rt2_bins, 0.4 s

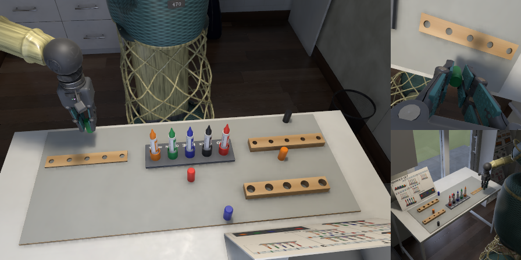R 491 -362 99, 1 0 -100, -20 -98 0, 19. Camera 1170 -268 781, -61 22 -76, 32 95 2

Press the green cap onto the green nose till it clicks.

0 163 184 161 127 128 128 255
